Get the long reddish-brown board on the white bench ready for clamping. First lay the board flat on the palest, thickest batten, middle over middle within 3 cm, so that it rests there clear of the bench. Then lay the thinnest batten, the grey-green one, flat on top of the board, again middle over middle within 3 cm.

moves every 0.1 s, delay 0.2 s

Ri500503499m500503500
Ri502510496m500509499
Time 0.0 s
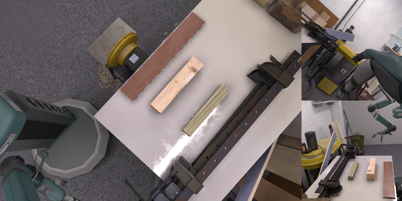C582 R427735193539588473565453441096t515488623i521606624m504606625e434639182

Ri502508497
Ri503508496m500505499
Ri502507496
Ri501508495
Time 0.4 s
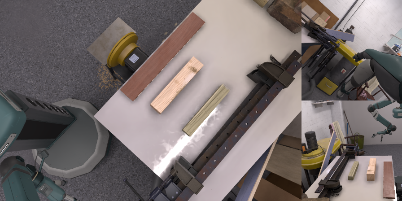C582 R427735193539588473565453441096t515488623i523614621m504615624e434639182

Ri501510494
Ri501511492
Ri501511492
Ri501510492
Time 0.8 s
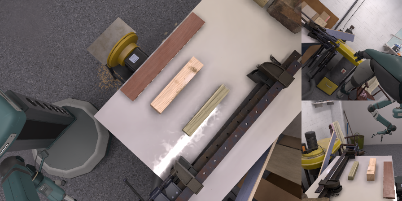C582 R427735193539588473565453441096t515488623i525624615m504615624e434639182

Ri501511490
Ri501509491
Ri501508491
hold
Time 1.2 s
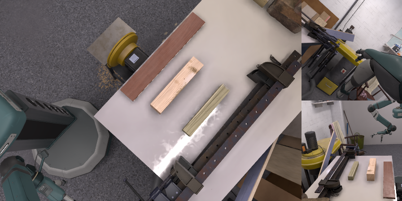C582 R427735193539588473565453441096t515488623i526637604m504615624e434639182

R504496503501498500500
R510490508502496499500
R516483517503493498500
R520478526504490497500
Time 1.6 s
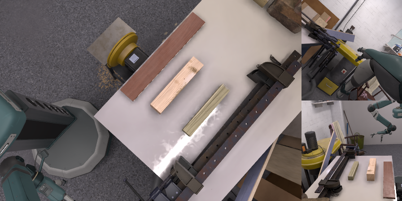C582 R428734194539588474566453441096t515488623i527643597m504615624e435638183

R524477533505487497500
R528479537507485497500
R531482540508485498500
R531485542508485498500
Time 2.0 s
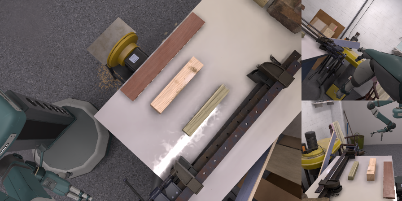C582 R438724208546588489574455450096t515488623i527644597m504615624e446627199

R531489543508485498500
R533492544508486499500
R533494544508487499500
R532495546508488500500
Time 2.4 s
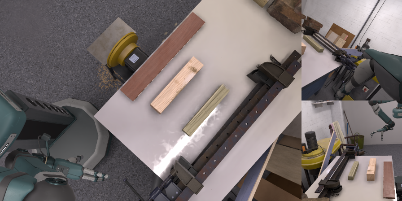C582 R451719226548587509583459462096t515488623i527644597m504615624e453615220

R529496548508488501500
R528496548508489501500
R526496549509490501500
R523495550510491502500
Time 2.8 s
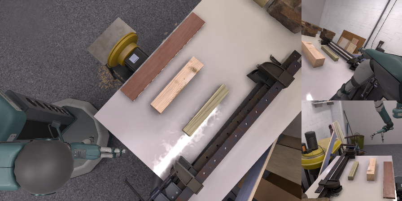C582 R463718246544586526589463472096t515488623i527644597m504615624e453605239

R523494550509492502500
R525493549509493502500
R527493548509494503500
R529494548508495504500
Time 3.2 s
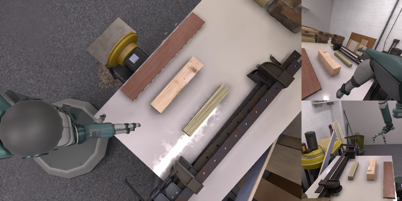C582 R472716265539583540592468477096t515488623i527644597m504615624e451599251

R530494547508496504500
R531493547508497503500
R530492546507497503500
R530492546507498504500
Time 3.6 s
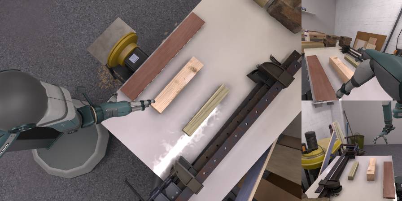C582 R483713285531579552595476480096t515488623i527644597m504615624e446593261

R530493546507498504500
R530493546507499504500
R530493546507499504500
R530493546507500505500
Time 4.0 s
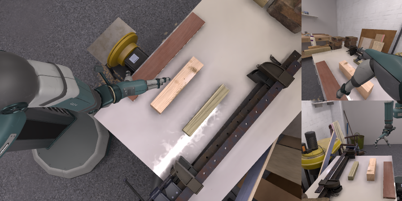C582 R497710308524575562597484481096t515488623i527644597m504615624e441591270

R528493542506500504500
R525494537505500503500
R517496524504500502500
R507498511
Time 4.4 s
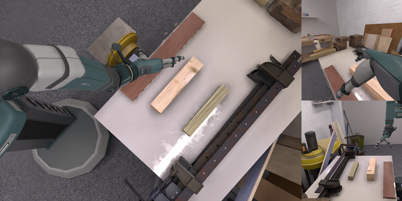C582 R507707324520571568598492481096t515488623i527644597m504615624e440593275

hold
R500499499500500500500
hold
R500500499
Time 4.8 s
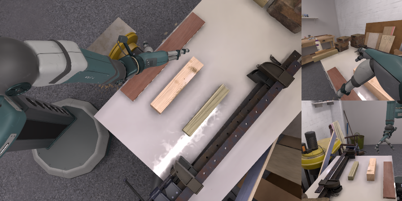C582 R510706329519569570598494480096t515488623i527644597m504615624e439595277

R500502499
R499507499e500507500
R499515499e500515500
R500522500e500522500
R501527500e501526501
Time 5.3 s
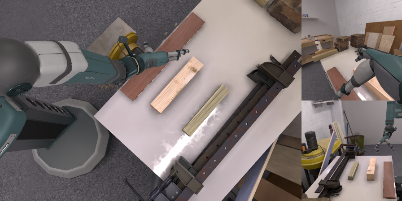C582 R510709329519569570598494480096t515488623i527644597m504615624e440598276

R500525500e501525501
R499521500e500521500
R499520500e499520500
R500522499e500522500
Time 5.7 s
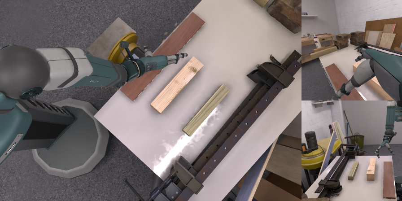C582 R510718329519569570598494480096t515488623i527644597m504615624e440606277

R500521499e500521500
R500520500e500520500
R500519500e500520500
R500520500e500520500
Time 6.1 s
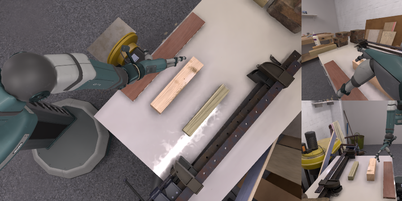C582 R510728329519569570598494480096t515488623i527644597m504615624e440617277

R500518500e500519500
R500513500e498514499
hold
R499501499
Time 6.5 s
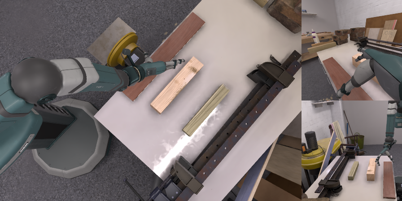C582 R510736329519569570598494480096t515488623i527644597m504615624e440624277

hold
hold
hold
R502508504
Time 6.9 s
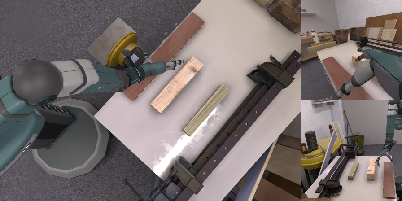C582 R510736329519569570598494480096t515488623i527644597m504615624e439624276

R503516508500499500500
R504523512500498500500
R504527513
R504528511500498499500
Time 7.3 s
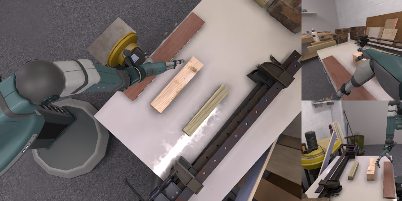C582 R511739330518569570598494481096t515488623i527644597m504615624e440628277

R503527509
R502524506
R501522503
R500517501500500500500
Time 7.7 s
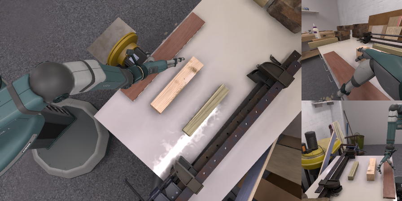C582 R512752336517569570598493483096t515488623i527644597m504615624e441643280

R500513499
R500507499
hold
Rm498500500
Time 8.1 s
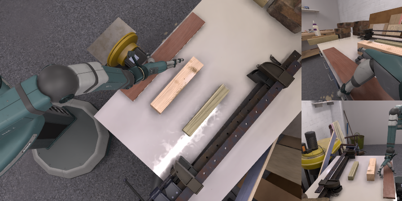C582 R512758336517569570598493483096t515488623i527644597m505615624e441648281

Rm497499500
R500501500499500501500m495499500
R500500501496498501500m494499500
R500500501493496501500m493499500
R500500501489494502500
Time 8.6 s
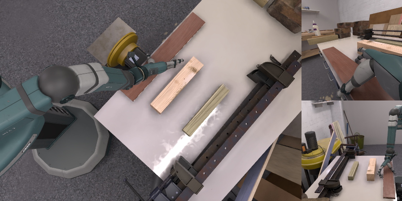C582 R513759336517570570598492484096t515488623i527644597m505615624e441648281

R500501502487493503500
R500501502485491503500m499500501
R500501503484490503500m502500501
R499501503483489503500m505500502
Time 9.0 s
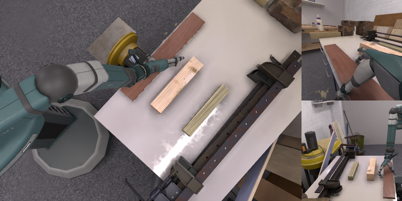C582 R513758336512579561599491492096t516487623i527644597m501615624e441645281

R496501500484488503500m507498502
R489500492484488502500m506496501
R483500485485487500500m503494500
R479500480485486499500m499494500
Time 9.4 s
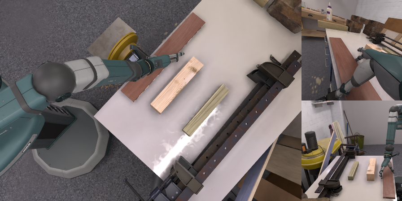C582 R512759336502591542599494509096t518487623i527644597m506617625e441642281

R477501479486485498500m495494500
R476501479486485497500m492493500
R477501479487486497500m492493500
R479501481489487497500m494495501
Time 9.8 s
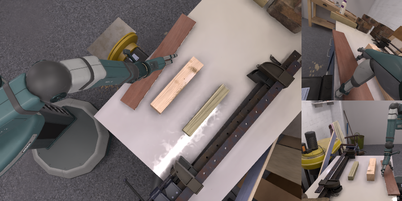C582 R505759327497597522596496528096t519486623i527644597m506615624e440635279

R482502485491488497500m500499502
R488501491492490498500m507499503
R494502497494491498500m511500503
R497502500495493498500m511500502
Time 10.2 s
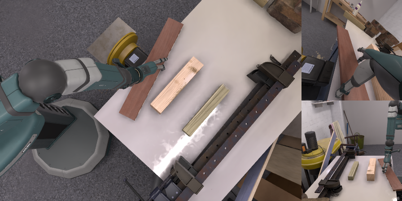C582 R497759318500600506589497546096t518487623i527644597m497612624e440629278

R498502502497495499500m512499501
R498501503500499500500m510497500
R499500503503503501500m505495499
R499500503505507502500m499496499
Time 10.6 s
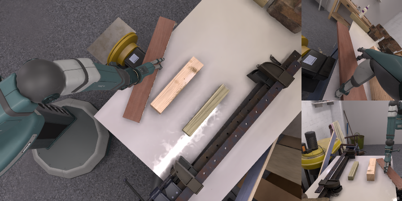C582 R496759316502600499584499554096t519486623i527644597m509617625e440628278

R500499502507510503500m490497499
R500497501509512503500
R501496500510513503500m495502500
R501496500511514502500
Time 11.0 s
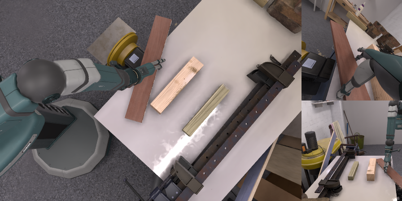C582 R496759317499600507590498544096t515487623i527644597m506613624e440627278

R501496499512514501500m501502500
R501496499513513501500
R501496499513513500500
R501496499513513500500
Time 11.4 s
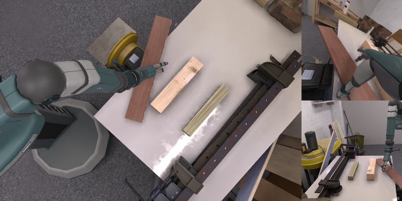C582 R496757318498598521596496528096t515487623i527644597m503615624e440627277

R500497499513512501500
R500497499514512501500
R501497499514512500500
R501496499514511500500
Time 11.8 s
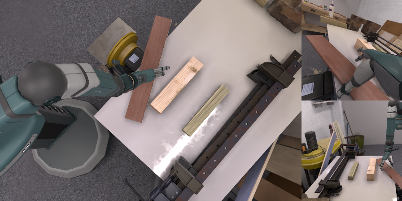C582 R497755318503592539599493508096t515488623i527644597m504615624e440628276

R501496500514511501500
R500497500514511501500
R500498499514510501500
R500498499512508501500
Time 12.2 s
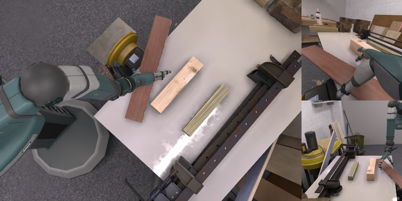C582 R497753319510581558599495488096t515488623i527644597m504615624e441630276

R500498500509506500500
R500499500505503500500
R500500500502501500500
hold
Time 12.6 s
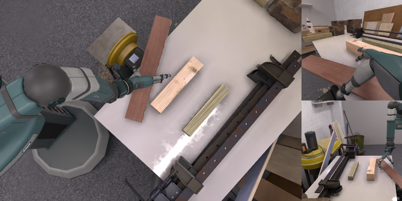C582 R498752319516572568598499478096t515488623i527644597m504615624e442632276

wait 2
Ri498495506m500493502
Ri494484516m500470499
Ri491472522m501437477
Ri491473518m502440459
